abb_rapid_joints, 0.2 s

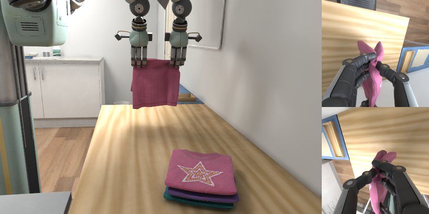R joints 108 24 -111 84 -59 27 -114, 608 -52 295, 0 35 -94, 0 -94 -35, 2, tips 0 -5 142, 23 1 144, 0 14 147, -23 6 144. L joints 124 -19 -120 87 -74 38 95, 445 -50 294, 0 35 -94, 0 94 35, 5, tips 0 8 143, 23 -6 144, 0 -14 147, -23 -8 145. Torso joints 826. Base. Camera 402 -1136 398, 13 96 -27, 99 -13 3
T_ROB_R: MoveAbsJ [107.9,24.4,-111.0,84.2,-58.6,26.6,-113.9], vmax, fine, tool0;
T_ROB_R: g_MoveTo 1.5;
T_ROB_R: Set_thumb [0.0,-5.1,142.5];
T_ROB_R: Set_index [23.0,1.3,143.5];
T_ROB_R: Set_middle [0.0,14.2,147.0];
T_ROB_R: Set_ring [-23.0,5.9,144.1];
T_ROB_L: MoveAbsJ [123.9,-19.2,-119.8,86.8,-74.2,38.4,95.2], vmax, fine, tool0;
T_ROB_L: g_MoveTo 4.5;
T_ROB_L: Set_thumb [0.0,7.7,143.1];
T_ROB_L: Set_index [23.0,-6.3,144.5];
T_ROB_L: Set_middle [0.0,-14.5,146.6];
T_ROB_L: Set_ring [-23.0,-8.3,145.2];
Set_torso [826.5];
Set_base [0.0,0.0,0.0];

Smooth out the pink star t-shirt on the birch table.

T_ROB_R: MoveAbsJ [107.9,24.4,-111.0,84.3,-58.7,26.6,-113.9], vmax, fine, tool0;
T_ROB_R: g_MoveTo 0.5;
T_ROB_R: Set_thumb [0.0,4.8,137.4];
T_ROB_R: Set_index [23.0,1.2,143.5];
T_ROB_R: Set_middle [0.0,2.2,142.9];
T_ROB_R: Set_ring [-23.0,4.3,144.0];
T_ROB_L: MoveAbsJ [124.1,-19.2,-119.7,86.8,-74.2,38.5,95.1], vmax, fine, tool0;
T_ROB_L: g_MoveTo 0.0;
T_ROB_L: Set_thumb [0.0,-4.1,137.1];
T_ROB_L: Set_index [23.0,-4.3,143.7];
T_ROB_L: Set_middle [0.0,-4.6,143.5];
T_ROB_L: Set_ring [-23.0,-4.4,144.0];
Set_base [-0.1,0.0,0.0];
